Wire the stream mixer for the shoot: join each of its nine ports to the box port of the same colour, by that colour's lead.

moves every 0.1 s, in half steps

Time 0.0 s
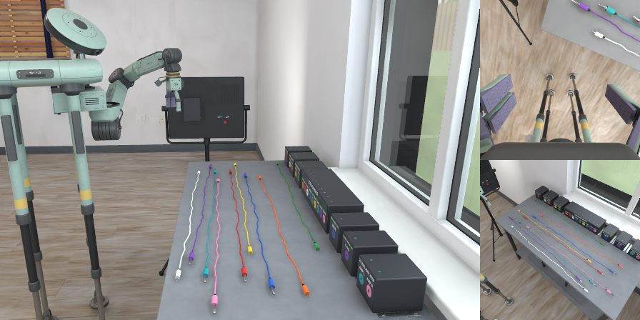C516 R424573724500600500542500409120e351543767

hold
B501498500
B503495498
B505489497
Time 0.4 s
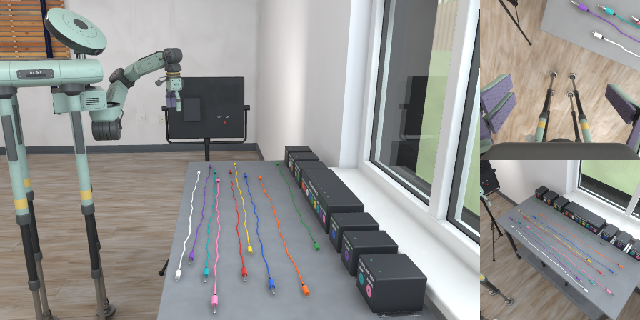C516 R424573723500600500542500409120e352543766

B508483495
B511477494
B513472492
B515468491
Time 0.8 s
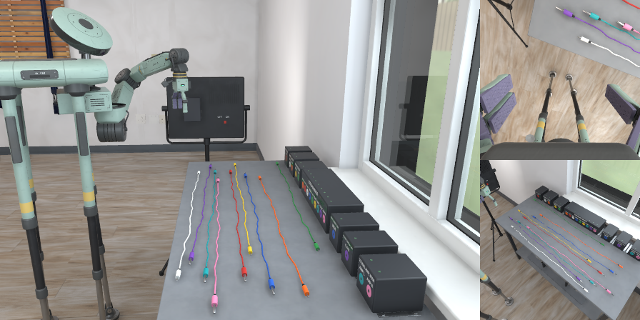C516 R435573713500600500540500408120e361543759

B517464490
B519461489
B520458488
B521456488
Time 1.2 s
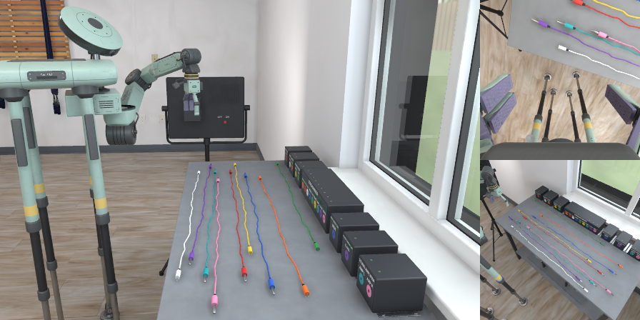C516 R450573697500600500537500407120e377543746

B520456488
B521455488
B521456487
B521456487
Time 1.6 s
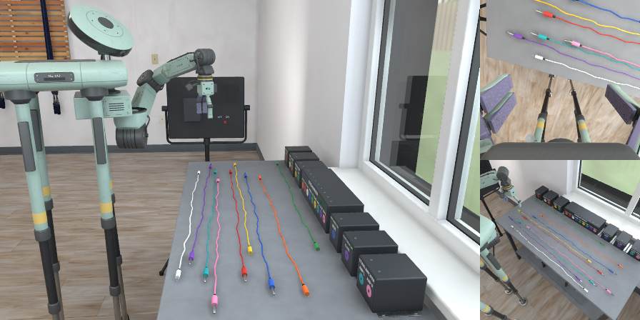C516 R467573679500600500534500406120e395543730

B519459488
B518462490
B516466491
B514470491
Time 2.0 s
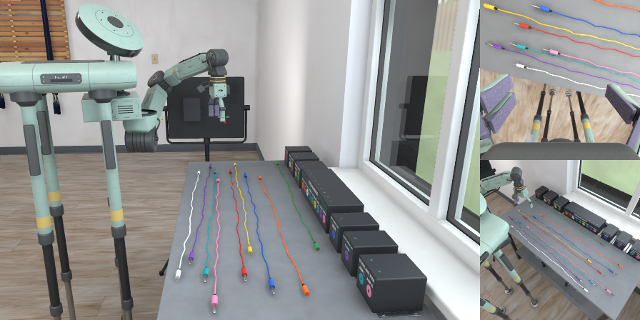C516 R480573663500600500531500405120e411543716

B512474492
B510480494
B507485496
B504491498
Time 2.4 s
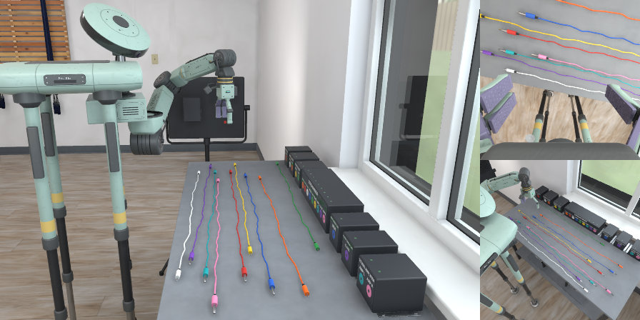C516 R487573654500600500529500404120e420543707

hold
B501499500
hold
B501498499
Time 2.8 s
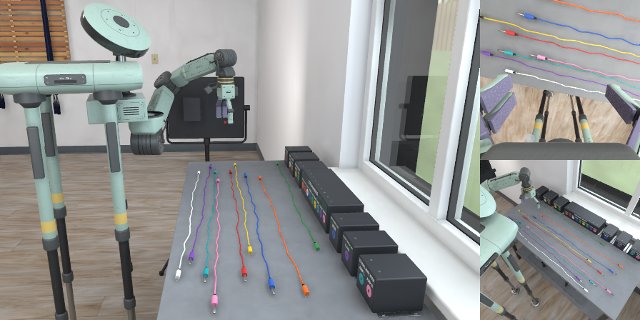C516 R487573654500600500529500404120e421543706

B502496499
B502495499
B503495499
B503495498
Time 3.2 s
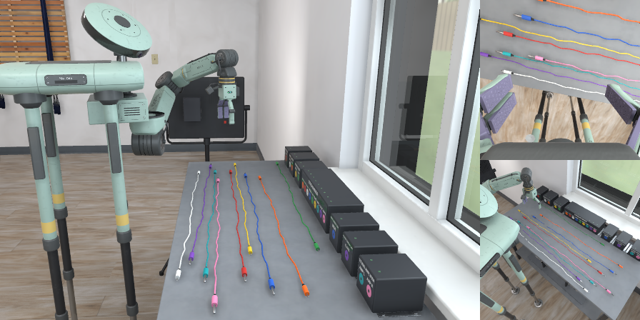C516 R489573652500600500529500404120e422543705

B503494498
B503493498
B504492498
B504492498
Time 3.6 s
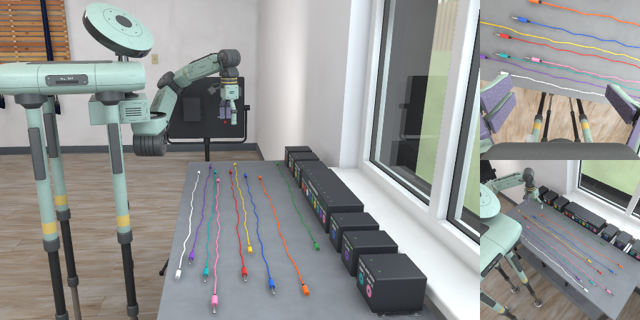C516 R491573649500600500529500404120e425543702

B504491497
B504491497
B505490497
B505490498
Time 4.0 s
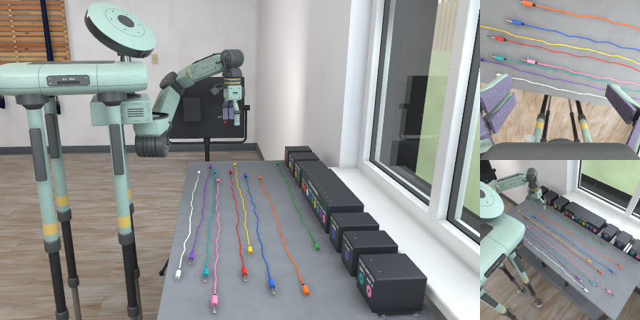C516 R494573644500600500528500404120e428543699

B505490497
B505490497
B505490497
B505490497
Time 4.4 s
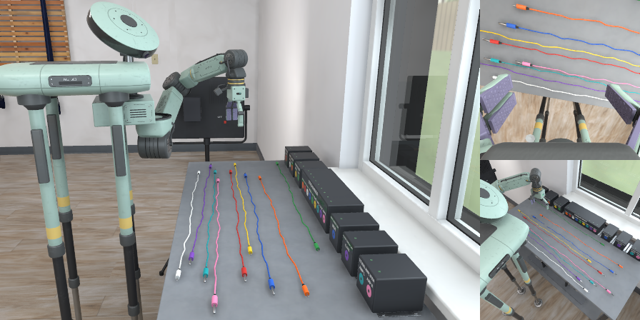C516 R498573640500600500527500404120e432543695

B505490497
B504490497
B504490498
B504491498
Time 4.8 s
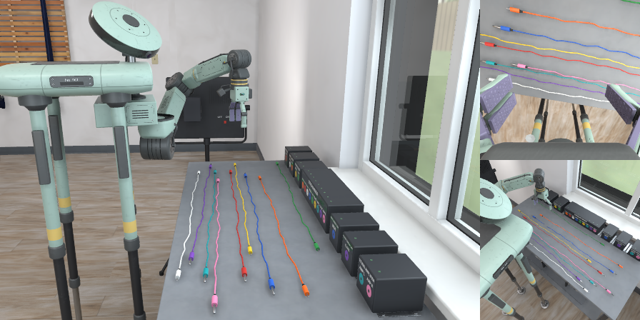C516 R501573635500600500526500404120e436543691

B505491498
B505491497
B504492497
B503493498
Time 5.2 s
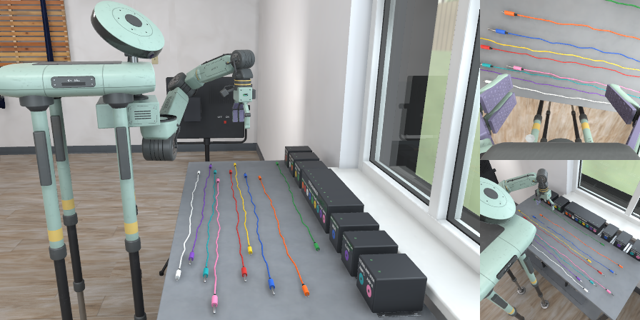C516 R504573631500600500525500403120e439543687

B503493498
B503494498
B503495498
B502496499
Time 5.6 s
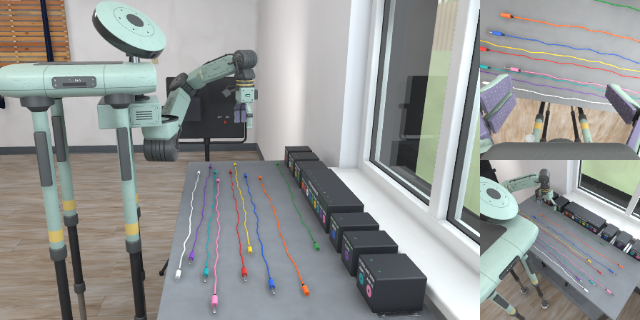C516 R506573629500600500525500403120e442543685

B502496499
B501497500
hold
B500499500
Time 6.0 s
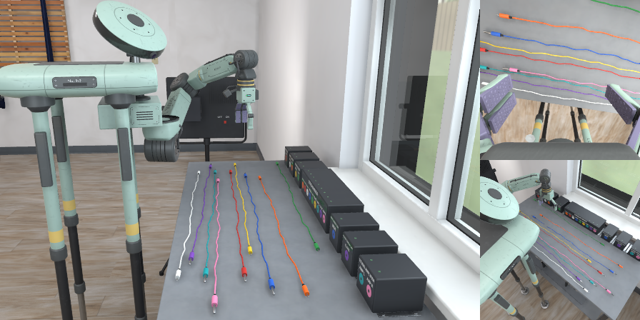C516 R506573628500600500525500403120e442543684

hold
hold
hold
hold
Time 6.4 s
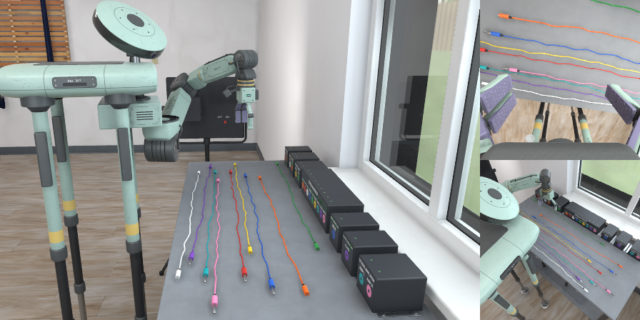C516 R507573628500600500525500403120e443543683

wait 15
R504500504
R518500524497494497500
R542504560494484494500
R565510610493472493500
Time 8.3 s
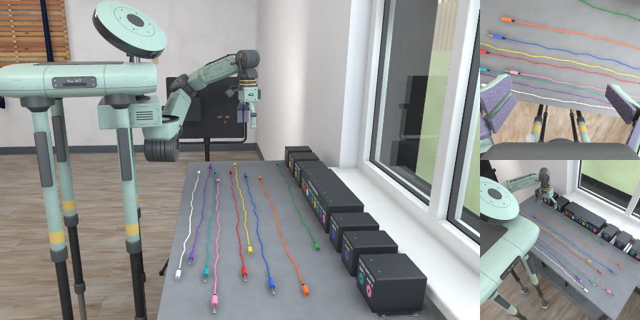C516 R509573631501600499528498404120e442545685

R578524662493462493500e481542524
R569546707494454494500e473552527
R544568734499450496500e469558528
R515588746503448500500e470562527
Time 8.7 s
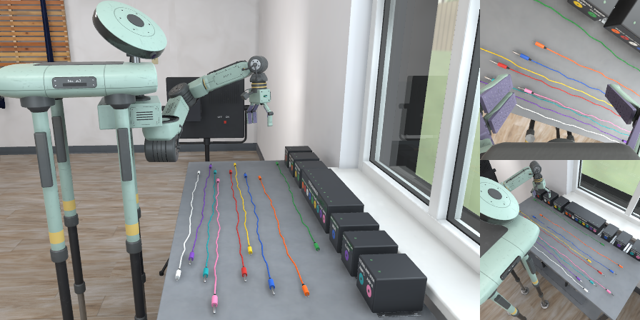C516 R524582672506600494556492418120e438555690

R482596730506452506500e471558522
R463590691508460509500e473546515
R458572642508470509500
R470542577508482506500
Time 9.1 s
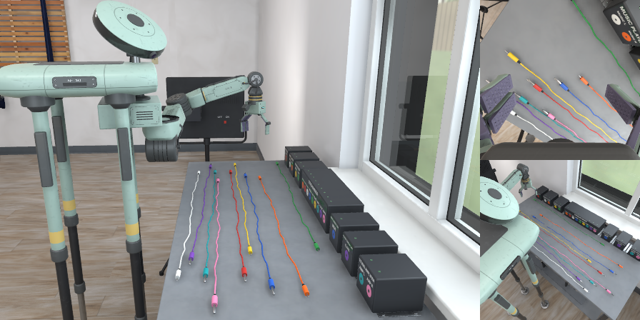C516 R518600711501600498578498437120e434566694

R486518531506492503500
hold
R500500500
hold
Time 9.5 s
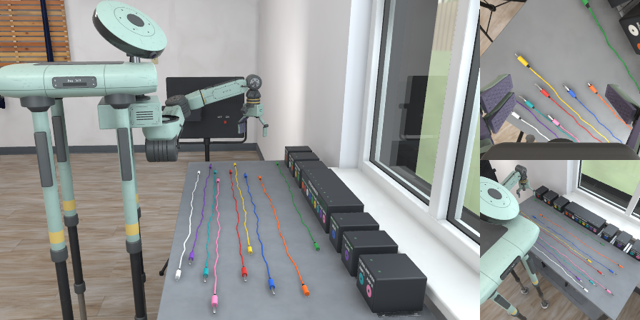C516 R517602715500600500580500440120e433566694

R503500503500498500460
R514506509500492500460e514490497
R525512517500486500460e521478493
R532516522500484500460e534484495
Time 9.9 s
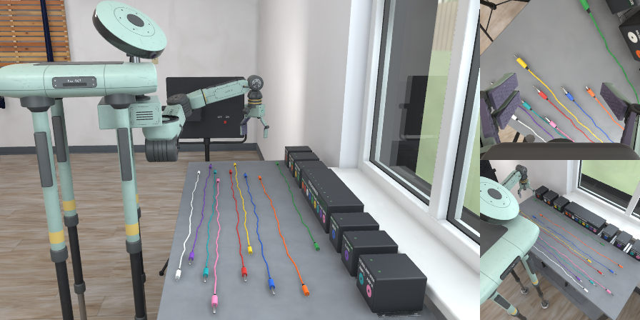C516 R519604717500600500583500444106e435564693

R534516523500482500460e535498496
R537518523501482499460
R535516524501482499460
R535516524500482500460
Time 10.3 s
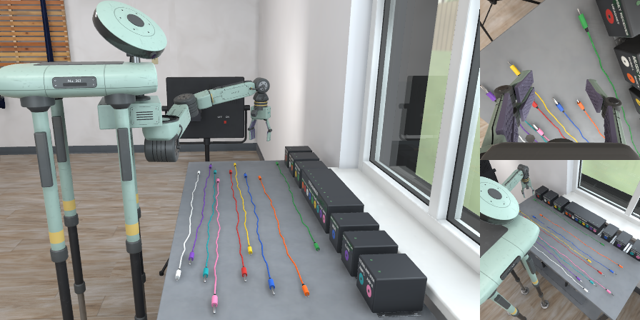C516 R526606721500600500588500453074e443565693

R535518524500482500460
R535518524501480499462
R534516523501480499500
R535516522501482499500
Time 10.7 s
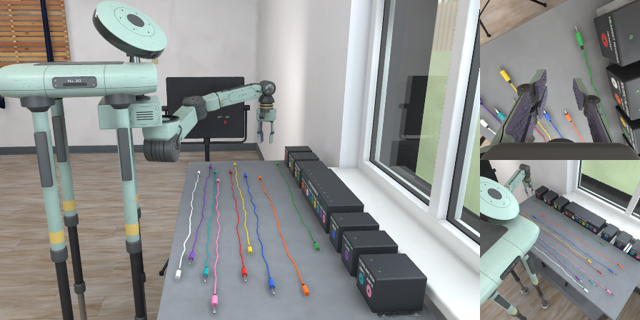C516 R534610727500600499595500468034e453567691

R537518523503482500500
R535518524501482501500
R535516524500482500500
R532516522501482499500
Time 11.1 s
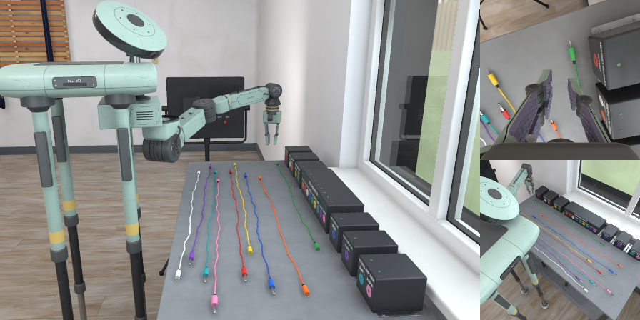C516 R541614732499600499598500480023e464570688

R530514519501484499500
R517508511
hold
hold
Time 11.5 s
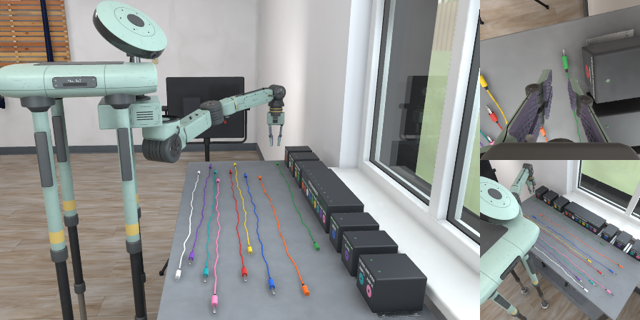C516 R545616734500600500599500487023e471571685

R500502500500498500500
R504522499501492499500e494504506
R509548497500486497500e490518510
R513570496500478497500e487530510
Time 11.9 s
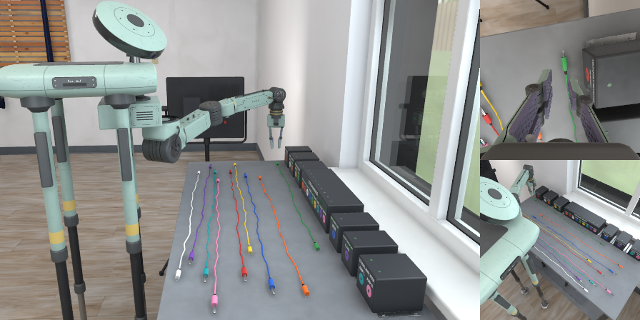C516 R545620734501600500600499492023e469572686

R516582496500474494500
R511574497500482497500
R506560500500492497500
R504546499
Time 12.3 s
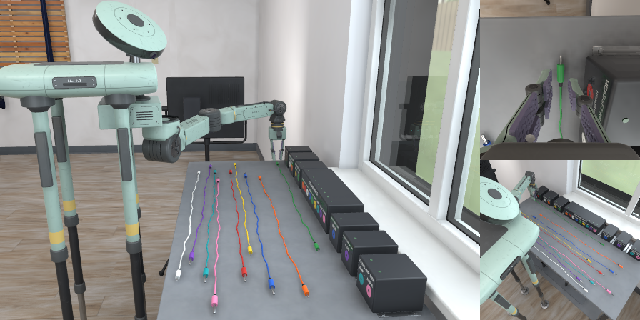C516 R548635734503600500600497505023e468580688

R501540499
R500524500500500500500
hold
hold
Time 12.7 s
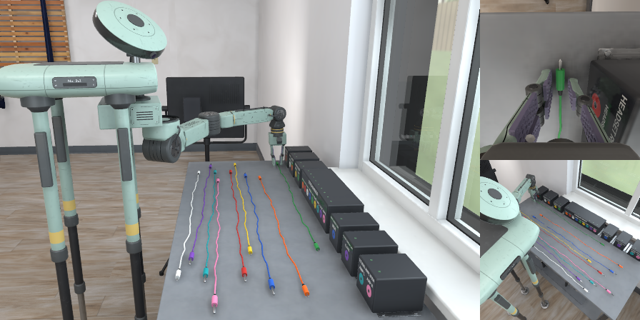C516 R548641734503600500600497505023e467583689

R500500500
R500500500500500500477
hold
hold
hold
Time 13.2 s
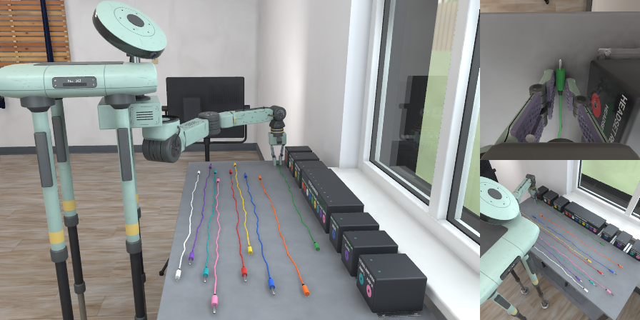C516 R548641734503600500600497505012e467583689

hold
hold
hold
hold
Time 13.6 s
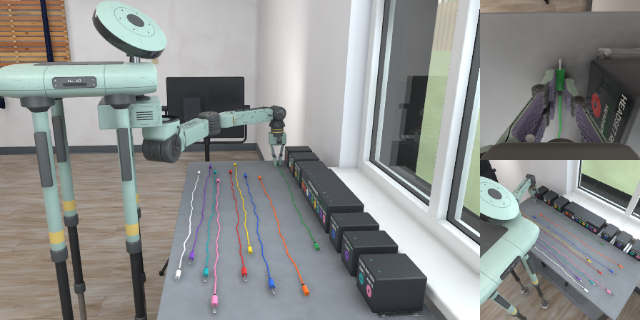C516 R548641734503600500600497505011e467583689

R500496500
R493478499
R484458496e482470507
R479442484500506500500
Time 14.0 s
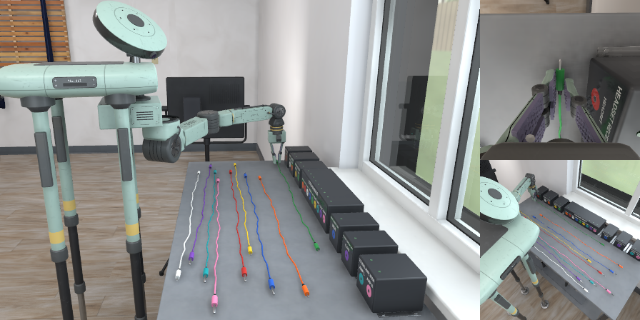C516 R547638733503600501600497505011e465580689

R478438469500514500500
R482454456499524501500
R489474449499532501500
R495490441500538503500
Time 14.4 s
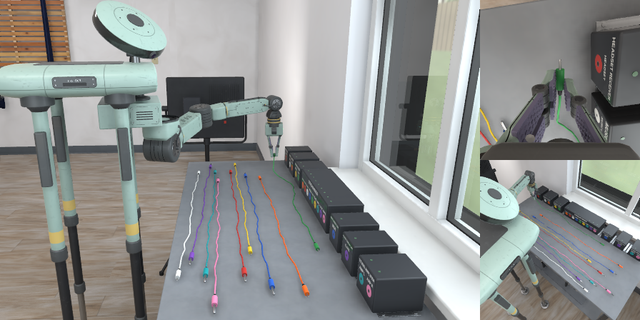C516 R543627725503600500599497489011e457575691

R496494436500538500500
R496496433500538500500e479496507
R495498435499538501500e482494504
R496498436499538501500e486496503
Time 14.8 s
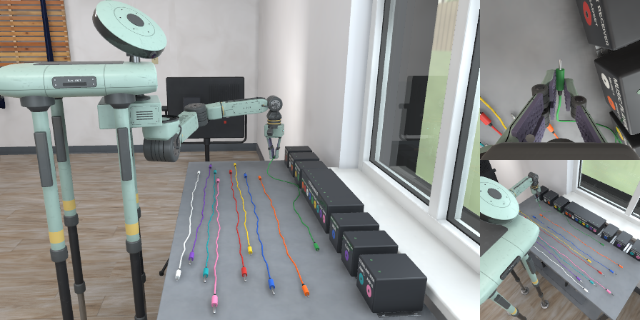C516 R542626713503600501594498466011e452574693

R498498435499538501500e490494501
R498498432500538500500
R495498435501536501500
R495498435500538503500
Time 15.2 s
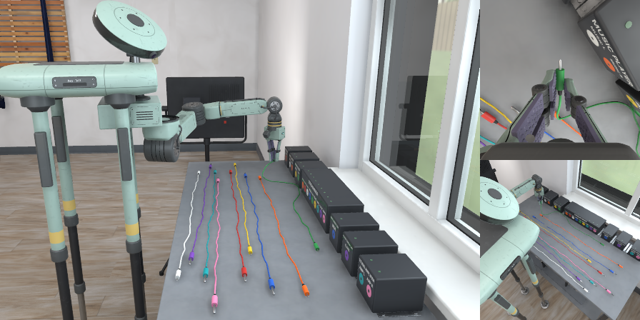C516 R541626700503600500581498442011e450574693

R498496435499538501500
R498498435499538501500
R496498436499536501500e501496499
R496498433499538501500
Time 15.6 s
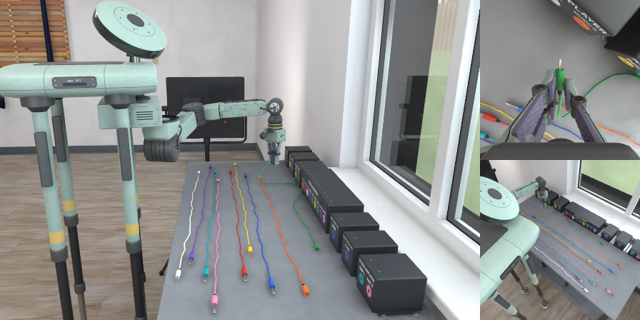C516 R541625685501600500560499420011e450574693

R495496435501538501500
R496498433501538501500
R496498436500536500500
R496498436499536501500e513494496
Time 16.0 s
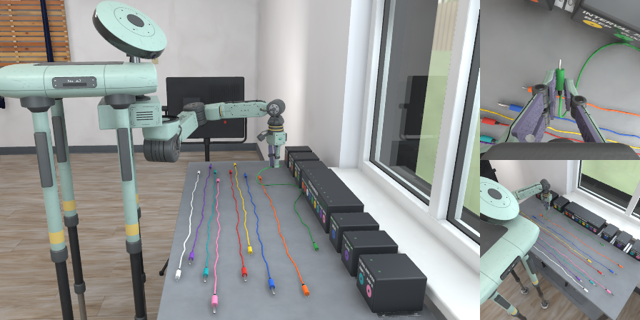C516 R540625671501600500536500407011e452574693

R498498435499538501500
R502500439500538500500
R508508451500534500500
R523528466500522500500
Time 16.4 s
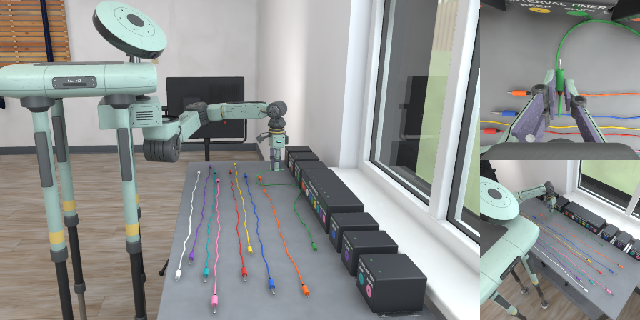C516 R540625659501600500511500401011e456574692

R538544482
R542538495
R538522499500500500500
R524506502
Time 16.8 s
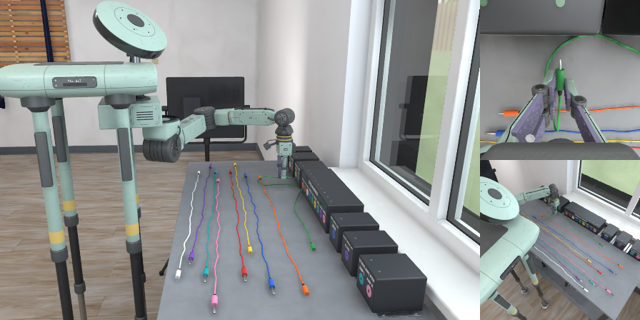C516 R548632657500600500507500400011e464578690

hold
hold
hold
hold
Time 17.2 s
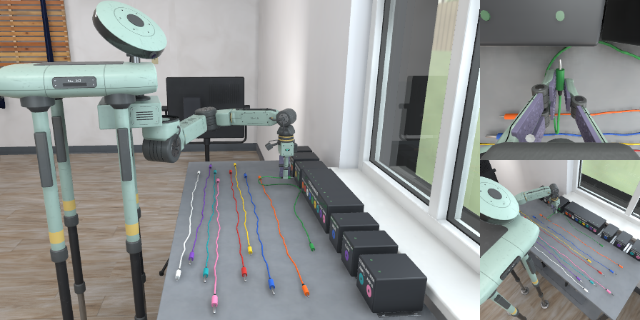C516 R549632657500600500507500400011e465578689

R503500500
R513500502e511492494
R523500503
R525500503
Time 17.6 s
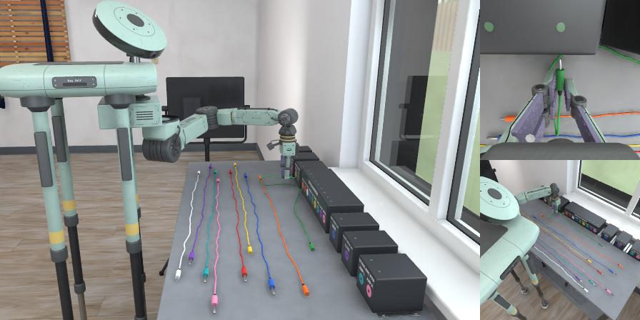C516 R551632657500600500507500400011e467577688

R523502503
R523500503
R525500500
R528500503
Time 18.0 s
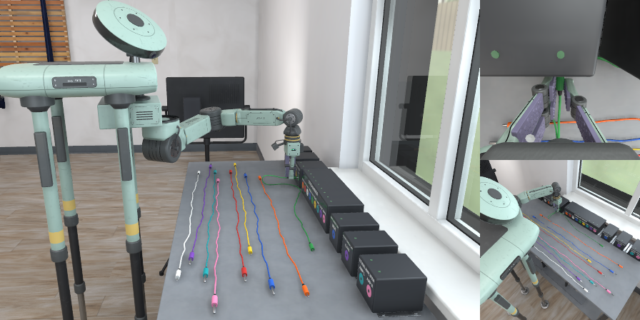C516 R556632657500600500507500400011e471578686

R528500503
R523500503
hold
hold
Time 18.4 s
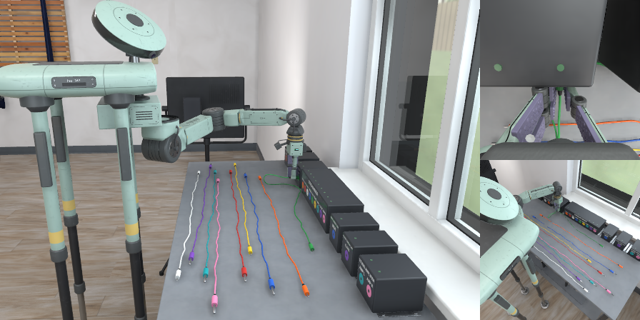C516 R558632657498600500507500400011e473578685

hold
hold
hold
R507500501
